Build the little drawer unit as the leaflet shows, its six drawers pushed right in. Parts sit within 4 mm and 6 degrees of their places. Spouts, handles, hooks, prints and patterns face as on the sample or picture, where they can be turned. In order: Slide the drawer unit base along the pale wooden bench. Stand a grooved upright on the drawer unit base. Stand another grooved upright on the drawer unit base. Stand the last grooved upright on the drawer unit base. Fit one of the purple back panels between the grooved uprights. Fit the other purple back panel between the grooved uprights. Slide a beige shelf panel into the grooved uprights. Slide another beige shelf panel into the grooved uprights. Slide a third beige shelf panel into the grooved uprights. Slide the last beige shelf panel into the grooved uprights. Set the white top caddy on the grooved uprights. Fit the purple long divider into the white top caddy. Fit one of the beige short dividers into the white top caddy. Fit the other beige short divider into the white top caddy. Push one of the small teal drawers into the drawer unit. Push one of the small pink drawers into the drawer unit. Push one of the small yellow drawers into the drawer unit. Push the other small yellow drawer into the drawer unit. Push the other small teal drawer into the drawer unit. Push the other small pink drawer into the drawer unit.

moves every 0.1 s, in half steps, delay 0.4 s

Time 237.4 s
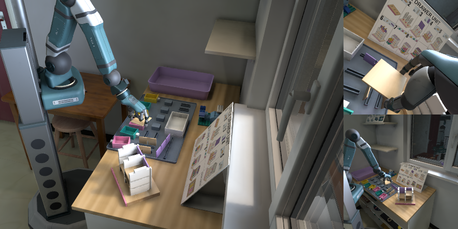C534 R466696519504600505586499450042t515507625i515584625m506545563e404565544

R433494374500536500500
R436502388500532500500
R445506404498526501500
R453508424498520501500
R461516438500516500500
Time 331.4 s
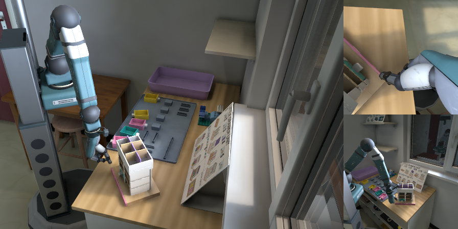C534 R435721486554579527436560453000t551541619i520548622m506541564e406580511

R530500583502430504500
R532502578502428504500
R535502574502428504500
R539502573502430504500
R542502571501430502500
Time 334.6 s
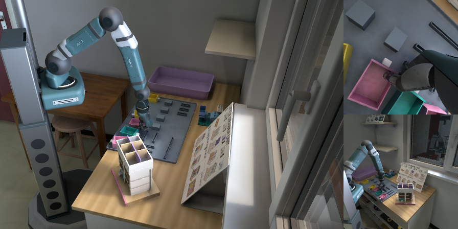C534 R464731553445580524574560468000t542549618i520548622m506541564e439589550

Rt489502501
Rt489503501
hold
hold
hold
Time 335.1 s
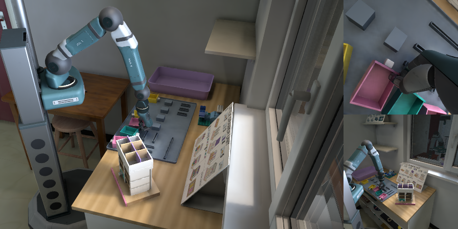C534 R464731553445580524574560468000t534552618i520549622m506541564e439589550

R500486500
R498468496500504500500
R490446476501520502500
R481432454502540504500
R474430433500556504500
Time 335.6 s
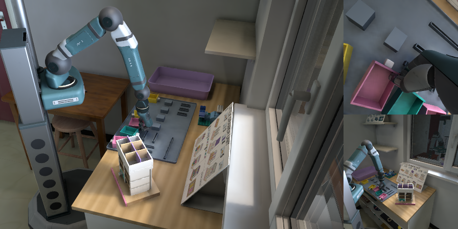C534 R464730553445580524574560468000t534552619i520550623m506541564e439589550

R470436422500566506500
R466438419500572506500
R464438419500572506500
R465438421500572506500
R465438421501572508500
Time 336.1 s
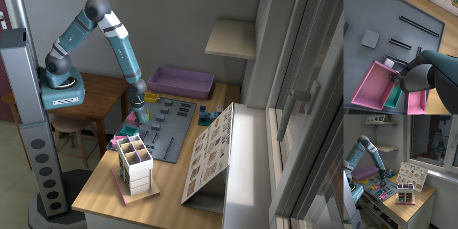C534 R460715543454579541558561447000t534553619i520550623m506541564e427578545

R465436421501572508500
R465436421500572506500
R465436421500572506500
R466434423501572508500
R466436423501570508500
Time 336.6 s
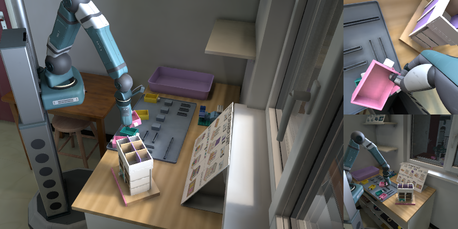C534 R452698522485577562510564423000t534553619i520550623m506541564e410569538

R465440421501570508500
R465456419499572509500
R465472419500572511500
R466486419500570511500
R469496420500568511500
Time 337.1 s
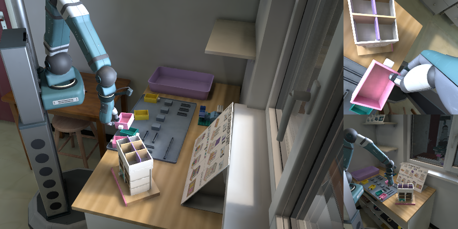C534 R443681501522577560457563435000t534553619i520550623m506541564e395564537

R475508435499554509500
R483522455500540506500
R491548473500524504500
R495576483499516503500
R496604486499512503500
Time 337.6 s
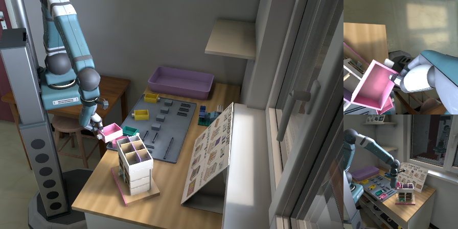C534 R434676478547580537422557476000t534553619i520550623m506541564e391564531

R496620486499510503500
R498620490499510503500
R501606493498508501500
R514568503498502501500
R525530509500496500500
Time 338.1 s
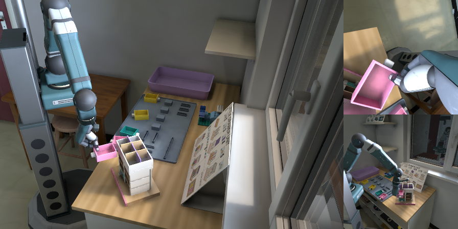C534 R431695471550582528417554491000t534553619i520550623m506541564e396571518

R521506509500494500500
hold
hold
hold
hold
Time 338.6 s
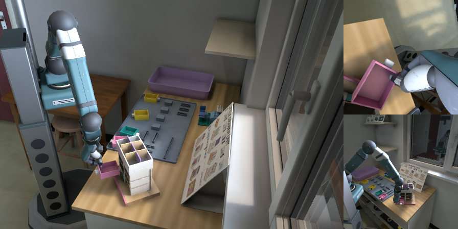C534 R434714471550582527416553493000t534553619i520550623m506541564e404583506

R504500500
R509498501498502501500
R512496502
R510496502
hold
hold
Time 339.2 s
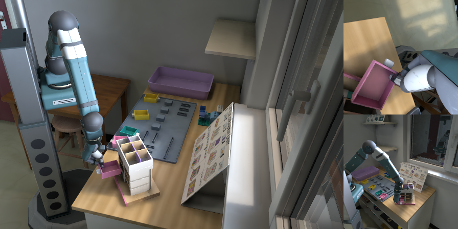C534 R435714471550582528416554492000t534553619i520550623m506541564e405583506

hold
R504500500
R510500502501500502500
R510500504
R510500502
R505498502
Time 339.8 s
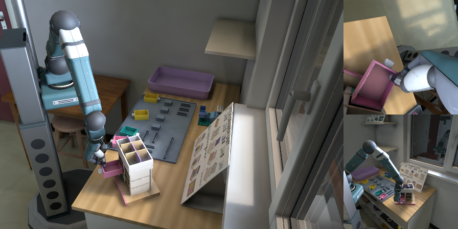C534 R437714471550583527416553493000t534553619i520550623m506541564e406583507

hold
hold
hold
R506502504t494501500i500499499
R514502507
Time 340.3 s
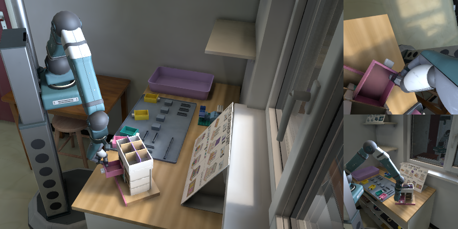C534 R439714472549583527415553493000t534553619i520550623m506541564e407583507

R519502509
R522502511500500500500
R522502512501500502500
R522502512t494500501
R520502511498500501500
R516500508
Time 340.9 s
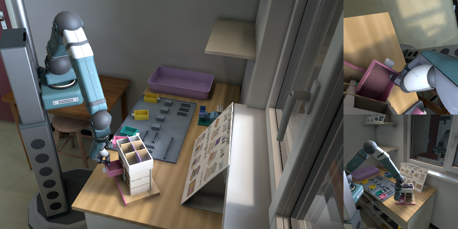C534 R442714473549583527415552493000t534553619i520551623m506541564e409584508

R509500505
hold
hold
hold
Rt504494502i500499500
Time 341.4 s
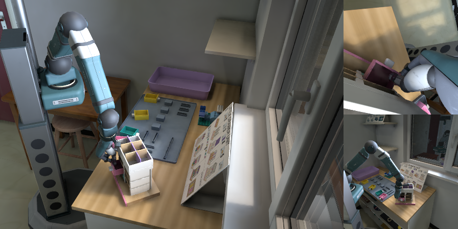C534 R447715476548584526414551492000t534553619i520551623m506541564e412584510

Rt504491503i500499500
Rt503489504i500501500
Rt504492502
Rt502499500i500501500
hold
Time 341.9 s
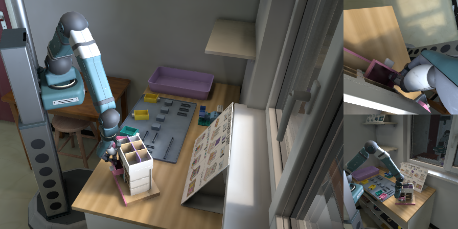C534 R448715476548584526414551492000t535552619i520551623m506541564e413585510

hold
Rt500500499
hold
hold
hold
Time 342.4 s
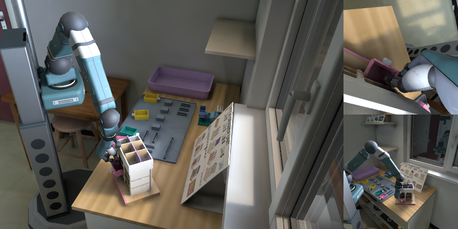C534 R448715476548584526414551492000t540543622i520551623m506541564e413585510

hold
R499500503
R498498505
R498490505
R499480503
R500468500
R499460498
R494466492498498496500
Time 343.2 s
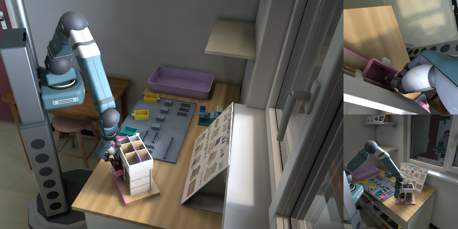C534 R447714477548584526414551492000t540543621i520551623m506541564e412584510

R485482480492494492500
R473496461484490483500
R463506446476488478500
R463514446472488479500
R471522456476488484500
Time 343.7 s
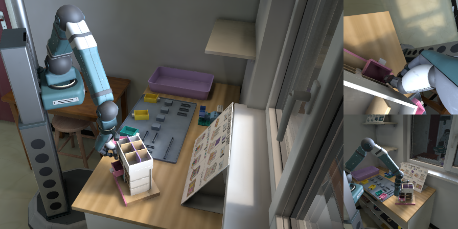C534 R446706476549583525415553491000t540543621i520551623m506541564e409580514

R485536474484492492500
R497546493
R503546501
R503538501500500500500
R500522500
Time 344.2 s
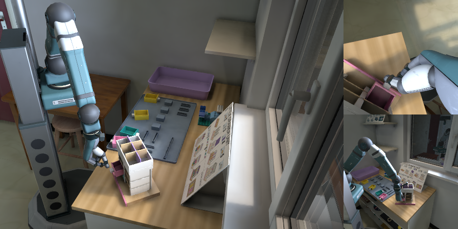C534 R439710463560579515427561470000t540543621i520551623m506541564e402578511

hold
hold
hold
R508502503t504500500
R515502509500498500500
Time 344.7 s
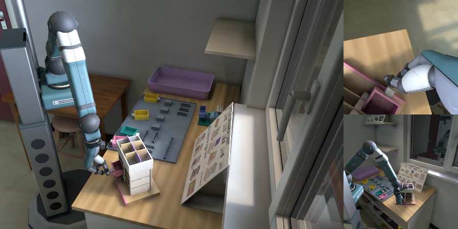C534 R439719463560579514427561469000t540543621i520551623m506541564e405583506

R520500511t504500499
R522496512t503500499
R524492512499500498500t503500499
R527488513t503500499
R524490512t503500499
R522494511500502500500t503500499
